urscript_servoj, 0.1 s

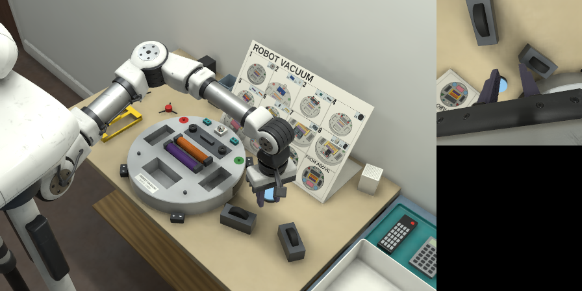R joints -4 104 94 101 77 84 26, 593 -369 914, 0 0 -100, -85 52 0, 34. Torso joints 604. Base. Camera -98 -742 1906, 55 42 -72, 61 -79 0
servoj([-0.0744, 1.8120, 1.6375, 1.7597, 1.3480, 1.4656, 0.4559])
rq_move(177)
set_torso([0.604])
set_base([0.000, 0.000, 0.0000])

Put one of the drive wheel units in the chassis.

servoj([0.0669, 1.7949, 1.6530, 1.6384, 1.3611, 1.4719, 0.5085])
rq_move(168)
